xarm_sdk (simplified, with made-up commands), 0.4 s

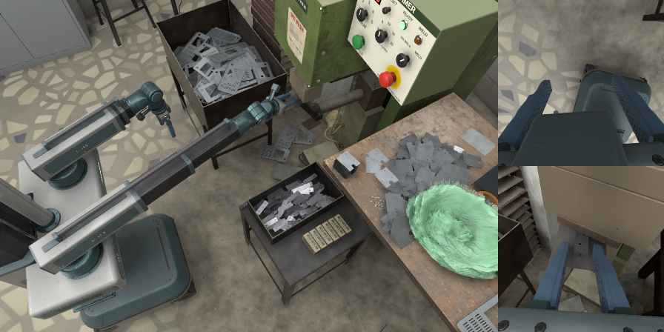R 964 150 905, 80 39 -45, 44 -90 1, 31. L 445 313 775, 0 0 -100, 34 -94 0, 80. Camera 494 -677 2008, 15 47 -87, 93 -37 -5
right.set_servo_cartesian([964.2, 150.5, 905.2, 179.3, -63.3, 26.8])
right.set_gripper_position(328)
left.set_servo_cartesian([445.3, 313.2, 774.5, -180.0, -0.3, 19.6])
left.set_gripper_position(850)

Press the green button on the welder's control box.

right.set_servo_cartesian([921.0, 126.4, 922.8, 178.6, -68.0, 27.0])
right.set_gripper_position(0)
left.set_servo_cartesian([445.3, 313.0, 774.6, -179.9, -0.4, 19.6])
